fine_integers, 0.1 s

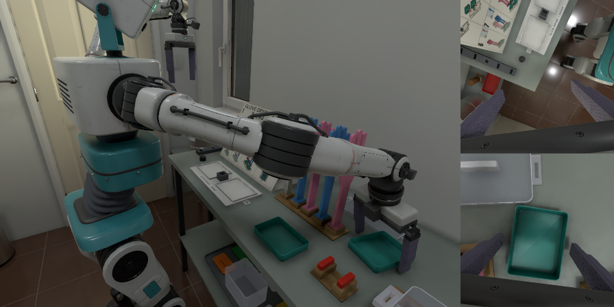R 483 -634 31, 24 -10 -97, -39 -92 0, 128. L 372 172 398, 0 0 -100, -92 -39 0, 128. Base. Camera -140 -736 497, 60 70 -39, 76 -65 2
48262,-63413,3059,30059,-6115,3900,12800,37236,17215,39802,-26182,17355,-31,12800,0,0,0

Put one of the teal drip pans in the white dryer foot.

48405,-63496,2544,30065,-6082,3912,12800,37252,17225,39792,-26183,17351,-30,12800,1,0,0
